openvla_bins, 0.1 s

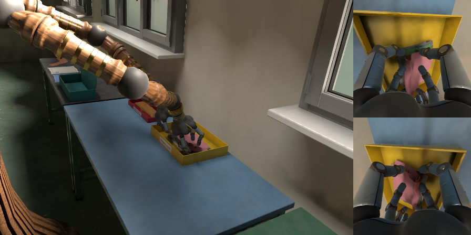R 75 136 1540, 34 75 56, -91 11 40, 60, tips 0 -40 179, 40 0 179, 0 40 179, -40 0 179. L -15 62 1689, 35 75 57, 23 -65 72, 60, tips 0 39 179, 40 0 178, 0 -40 179, -40 0 179. Base. Camera 808, 6 -91 -40

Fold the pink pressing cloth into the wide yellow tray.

128 128 127 128 128 128 78 128 128 128 128 128 128 128 128 128 128 128 128 127 127 128 128 128 128 79 128 128 128 128 128 128 128 128 128 128 128 128 128 128 128
